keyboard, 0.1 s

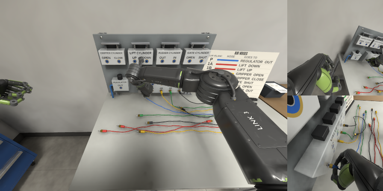R -8 394 512, -35 78 52, 92 40 2, 0, tips 17 36 106, 18 57 109, 7 45 63, -10 42 56, -22 42 51. L -435 253 292, 77 62 15, 19 1 -98, 15, tips 17 -25 107, 17 -68 108, 6 -44 74, -10 -40 66, -21 -39 60. Base. Camera 1341, 0 65 76, 100 0 0

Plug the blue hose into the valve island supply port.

R> a1 r1 w3
